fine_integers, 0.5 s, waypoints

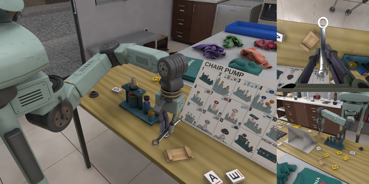R 524 -265 99, 0 0 -100, -12 99 0, 16. Base. Camera 83 -575 598, 58 61 -54, 71 -70 -2
52371,-26487,9926,1922,-31333,-29,1577,0,0,0

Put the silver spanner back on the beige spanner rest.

52106,-29873,8092,-4115,-31166,-15,893,-4,16,0
